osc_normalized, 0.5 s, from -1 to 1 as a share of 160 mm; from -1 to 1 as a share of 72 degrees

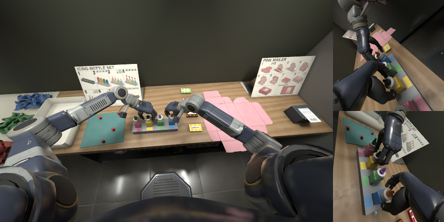R 473 -67 118, 0 -2 -100, 69 73 -2, 42, tips 15 18 124, 24 74 126, 6 75 126, -10 41 59, -22 40 53. L 474 83 119, 0 1 -100, 4 100 1, 42, tips 15 -18 124, 24 -75 126, 6 -75 126, -10 -41 58, -22 -41 53. Base. Camera 106 -5 710, 57 -4 -82, -7 -100 0

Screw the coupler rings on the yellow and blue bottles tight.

[0.006, -0.004, 0.002, 0.001, 0.002, 0.602, 0.13, 0.001, 0.008, 0.000, 0.000, 0.000, 0.000, 0.000, 0.000, 0.000, 0.001, -0.008, 0.039, -0.003, 0.001, 0.015, -0.001, 0.000, -0.003, 0.002, 0.001, 0.601, 0.14, 0.001, -0.007, 0.000, -0.006, 0.002, 0.000, 0.000, 0.000, 0.000, 0.001, -0.001, 0.018, 0.003, 0.005, 0.032, 0.000, 0.000, 0.000]
